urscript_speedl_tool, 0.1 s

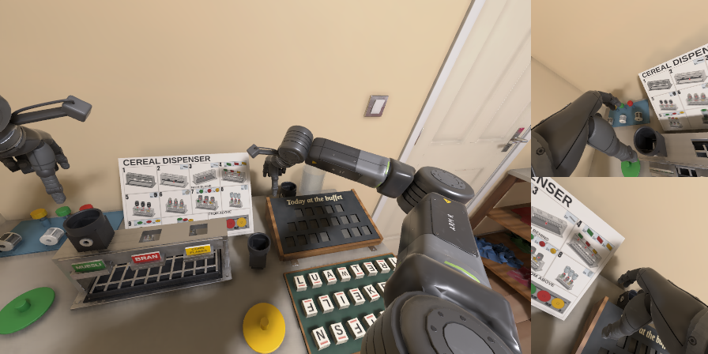R 39 371 554, -4 100 6, -22 -7 97, 89, tips 15 -5 124, 24 99 126, 6 99 125, -10 40 66, -21 39 59. L -398 233 325, -10 99 14, 60 17 -78, 90, tips 15 6 125, 24 -99 125, 6 -99 126, -10 -40 66, -22 -39 59. Base. Head -42 29. Camera 574, 3 53 85, 100 -6 0

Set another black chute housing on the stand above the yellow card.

speedl(in_tool([-0.127, 0.146, 0.107, 0.08, -0.03, 0.57]), a=5) # right
rq_move(20) # right
set_thumb([0.000, 0.000, 0.000]) # right
set_index([0.000, 0.000, 0.000]) # right
set_middle([0.000, 0.000, 0.000]) # right
set_ring([0.000, 0.000, 0.000]) # right
set_little([0.000, 0.000, 0.000]) # right
speedl(in_tool([0.000, 0.000, 0.000, 0.00, 0.00, 0.00]), a=5) # left
rq_move(16) # left
set_thumb([0.000, 0.000, 0.000]) # left
set_index([0.000, 0.000, 0.000]) # left
set_middle([0.000, 0.000, 0.000]) # left
set_ring([0.000, 0.000, 0.000]) # left
set_little([0.000, 0.000, 0.000]) # left
set_base([0.000, 0.000, 0.00])
set_head([0.00, 0.00])
